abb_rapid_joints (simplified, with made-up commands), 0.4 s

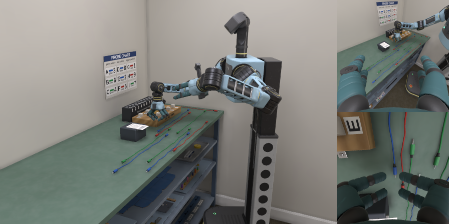R joints 48 21 -49 80 -131 99 68, 524 -127 66, -1 4 -100, -88 47 3, 21, tips 19 -19 109, 19 18 109, -19 18 109, -19 -18 109. L joints 139 106 -111 82 -37 103 -160, 362 462 392, 31 -86 -40, -94 -34 0, 112, tips 19 66 131, 19 -66 131, -19 -66 131, -19 66 131. Torso joints 773. Base. Camera 443 1759 685, 1 -96 -28, -100 -1 0
T_ROB_R: MoveAbsJ [47.8,21.4,-48.9,80.0,-130.7,99.4,68.0], v10, fine, tool0;
T_ROB_R: g_MoveTo 20.9;
T_ROB_R: Set_thumb [18.6,-18.6,108.8];
T_ROB_R: Set_index [18.6,18.5,109.0];
T_ROB_R: Set_middle [-18.6,18.5,109.0];
T_ROB_R: Set_ring [-18.6,-18.5,109.0];
T_ROB_L: MoveAbsJ [138.8,105.8,-111.2,82.2,-37.2,103.3,-159.9], v10, fine, tool0;
T_ROB_L: g_MoveTo 111.7;
T_ROB_L: Set_thumb [18.6,66.1,131.1];
T_ROB_L: Set_index [18.6,-66.1,131.1];
T_ROB_L: Set_middle [-18.6,-66.1,131.1];
T_ROB_L: Set_ring [-18.6,66.1,131.0];
Set_torso [772.6];
Set_base [0.0,0.0,0.0];

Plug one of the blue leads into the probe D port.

T_ROB_R: MoveAbsJ [47.5,17.3,-49.5,78.6,-135.3,101.0,66.1], v50, fine, tool0;
T_ROB_R: g_MoveTo 20.6;
T_ROB_R: Set_thumb [18.6,-18.7,108.9];
T_ROB_R: Set_index [18.6,18.1,108.8];
T_ROB_R: Set_middle [-18.6,18.1,108.8];
T_ROB_R: Set_ring [-18.6,-18.1,108.8];
T_ROB_L: MoveAbsJ [138.8,105.7,-111.1,82.2,-37.1,103.3,-159.7], v10, fine, tool0;
T_ROB_L: Set_thumb [18.6,66.1,131.0];
Set_torso [771.5];
Set_base [0.0,-0.1,0.0];
